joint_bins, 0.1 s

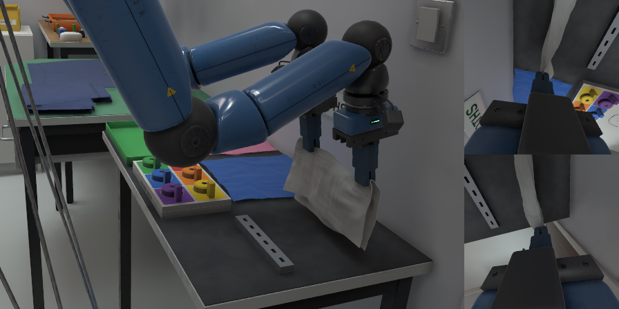R joints -5 20 97 -1 -106 -85, 577 -172 156, 18 0 -98, 98 1 18, 2. L joints -25 27 86 -4 -103 -66, 577 3 155, 18 0 -98, -98 0 -18, 2. Torso joints 670. Base. Camera 34 -821 472, 39 86 -34, 92 -39 7

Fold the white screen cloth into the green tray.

128 128 130 128 128 128 1 128 128 130 128 127 128 13 128 128 128 128
